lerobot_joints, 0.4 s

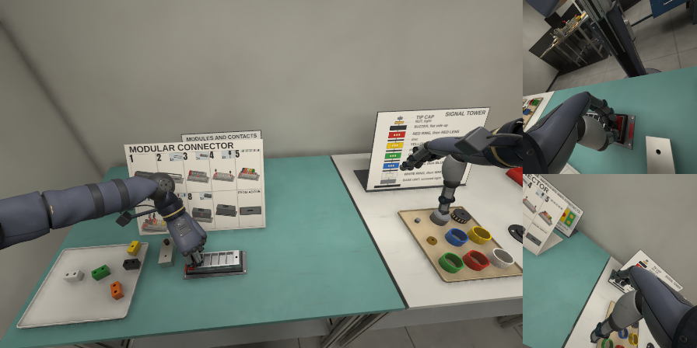R joints 20 123 -17 132 93 -43 41, 408 -364 337, 0 0 -100, 100 0 0, 96, tips 15 -12 123, 21 106 124, 4 106 125, -13 107 122, -28 104 102. L joints 79 37 -106 82 121 -75 -109, 450 161 57, 0 1 -100, 81 58 0, 15, tips 15 -32 124, 24 -60 124, 6 -63 125, -10 -43 56, -22 -42 51. Torso joints 738. Base. Head -6 43. Camera 133 -8 655, 73 -7 -68, -10 -99 0
{"right_j1.pos": 19.6, "right_j2.pos": 122.9, "right_j3.pos": -16.6, "right_j4.pos": 132.4, "right_j5.pos": 92.9, "right_j6.pos": -43.1, "right_j7.pos": 41.5, "right_grip.pos": 100, "right_thumb_x.pos": 14.9, "right_thumb_y.pos": -12.0, "right_thumb_z.pos": 123.1, "right_index_x.pos": 21.1, "right_index_y.pos": 105.6, "right_index_z.pos": 124.2, "right_middle_x.pos": 3.9, "right_middle_y.pos": 106.2, "right_middle_z.pos": 125.3, "right_ring_x.pos": -12.5, "right_ring_y.pos": 106.7, "right_ring_z.pos": 121.6, "right_little_x.pos": -28.2, "right_little_y.pos": 104.4, "right_little_z.pos": 102.2, "left_j1.pos": 78.6, "left_j2.pos": 36.6, "left_j3.pos": -105.7, "left_j4.pos": 82.2, "left_j5.pos": 121.2, "left_j6.pos": -75.4, "left_j7.pos": -108.7, "left_grip.pos": 16, "left_thumb_x.pos": 15.2, "left_thumb_y.pos": -31.7, "left_thumb_z.pos": 124.2, "left_index_x.pos": 23.9, "left_index_y.pos": -60.1, "left_index_z.pos": 124.1, "left_middle_x.pos": 5.5, "left_middle_y.pos": -63.2, "left_middle_z.pos": 125.1, "left_ring_x.pos": -9.8, "left_ring_y.pos": -43.4, "left_ring_z.pos": 55.7, "left_little_x.pos": -22.0, "left_little_y.pos": -41.7, "left_little_z.pos": 50.6, "t1.pos": 737.5, "forward.pos": 0.0, "left.pos": 0.0, "turn_left.pos": 0.0, "pan.pos": -5.8, "tilt.pos": 42.9}

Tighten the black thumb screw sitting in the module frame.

{"right_j1.pos": 19.7, "right_j2.pos": 122.9, "right_j3.pos": -16.7, "right_j4.pos": 132.4, "right_j5.pos": 92.9, "right_j6.pos": -43.0, "right_j7.pos": 41.4, "right_grip.pos": 100, "right_thumb_x.pos": 14.9, "right_thumb_y.pos": -11.9, "right_thumb_z.pos": 123.1, "right_index_x.pos": 21.1, "right_index_y.pos": 105.6, "right_index_z.pos": 124.3, "right_middle_x.pos": 3.9, "right_middle_y.pos": 106.2, "right_middle_z.pos": 125.3, "right_ring_x.pos": -12.6, "right_ring_y.pos": 106.7, "right_ring_z.pos": 121.6, "right_little_x.pos": -28.2, "right_little_y.pos": 104.3, "right_little_z.pos": 102.2, "left_j1.pos": 79.5, "left_j2.pos": 50.8, "left_j3.pos": -109.0, "left_j4.pos": 98.7, "left_j5.pos": 116.4, "left_j6.pos": -43.7, "left_j7.pos": -68.7, "left_grip.pos": 16, "left_thumb_x.pos": 15.3, "left_thumb_y.pos": -31.5, "left_thumb_z.pos": 124.3, "left_index_x.pos": 23.9, "left_index_y.pos": -61.0, "left_index_z.pos": 125.0, "left_middle_x.pos": 5.5, "left_middle_y.pos": -62.9, "left_middle_z.pos": 125.3, "left_ring_x.pos": -9.8, "left_ring_y.pos": -42.4, "left_ring_z.pos": 56.7, "left_little_x.pos": -21.5, "left_little_y.pos": -41.4, "left_little_z.pos": 50.8, "t1.pos": 737.2, "forward.pos": 0.2, "left.pos": 0.0, "turn_left.pos": 0.0, "pan.pos": -5.8, "tilt.pos": 42.9}
